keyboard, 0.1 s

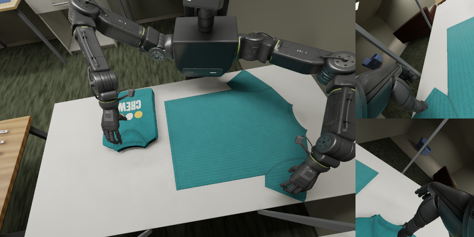R -267 574 244, 0 100 0, -9 0 -100, 81, tips 13 -10 103, 18 89 104, 3 90 105, -11 90 102, -24 88 86. L 361 681 70, 0 100 1, 61 0 80, 54, tips 13 -6 104, 18 -73 105, 3 -73 105, -10 -72 102, -23 -73 92. Base. Camera 815, -7 89 45, 100 8 0

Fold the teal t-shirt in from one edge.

L> d15 f12 s5 e2 x19 thumb 1 -14 -2 index 0 9 0 middle 0 5 0
